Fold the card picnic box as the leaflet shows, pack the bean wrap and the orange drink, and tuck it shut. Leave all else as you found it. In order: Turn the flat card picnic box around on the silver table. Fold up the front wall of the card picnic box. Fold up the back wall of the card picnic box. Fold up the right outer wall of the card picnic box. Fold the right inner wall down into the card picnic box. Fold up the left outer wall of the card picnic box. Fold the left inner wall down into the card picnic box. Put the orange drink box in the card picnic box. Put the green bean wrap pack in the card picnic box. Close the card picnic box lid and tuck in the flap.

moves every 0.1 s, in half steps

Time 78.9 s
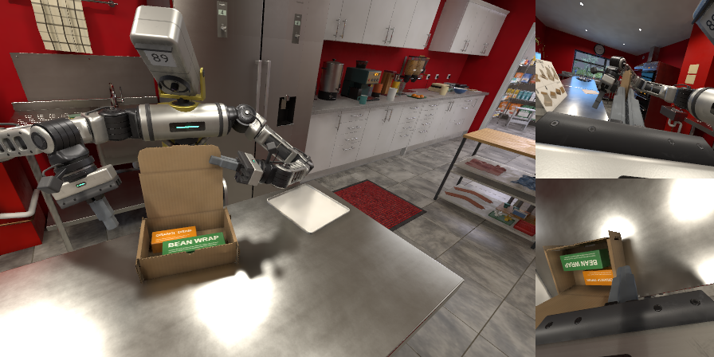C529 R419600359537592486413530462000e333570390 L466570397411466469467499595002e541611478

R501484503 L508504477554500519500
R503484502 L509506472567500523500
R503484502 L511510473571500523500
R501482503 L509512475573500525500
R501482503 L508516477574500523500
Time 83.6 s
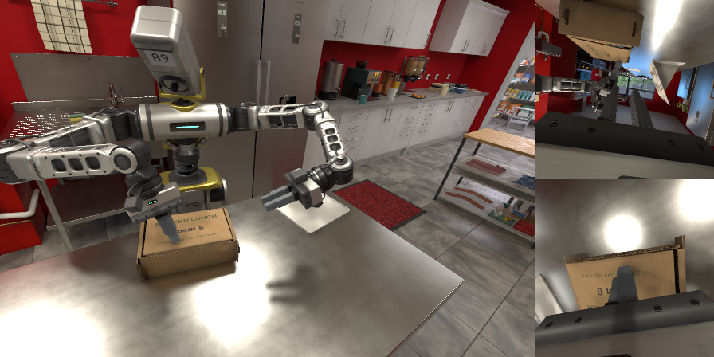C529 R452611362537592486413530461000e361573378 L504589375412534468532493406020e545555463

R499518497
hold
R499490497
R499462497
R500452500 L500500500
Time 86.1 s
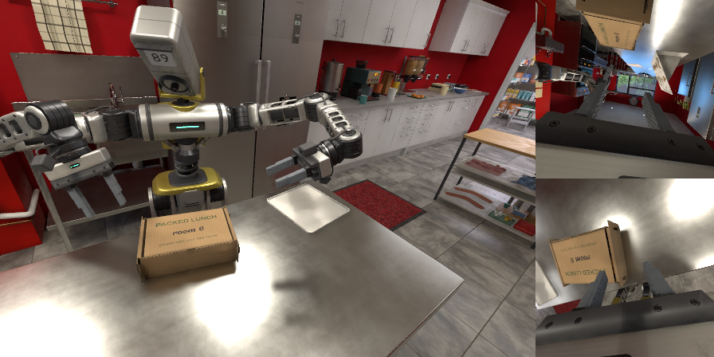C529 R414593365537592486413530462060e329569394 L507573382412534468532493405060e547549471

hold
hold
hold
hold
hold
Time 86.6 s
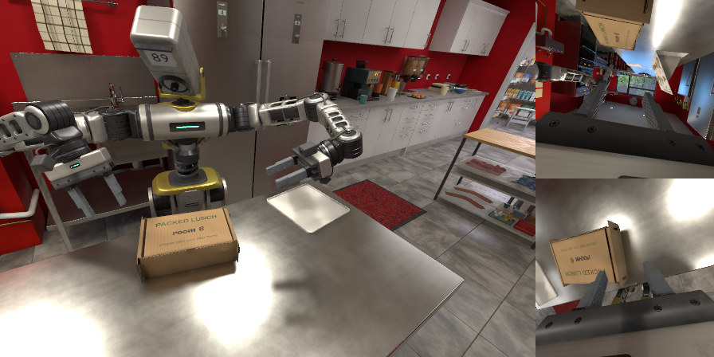C529 R414593365537592486413530462060e329569394 L507573382412534468532493405060e547549471

done
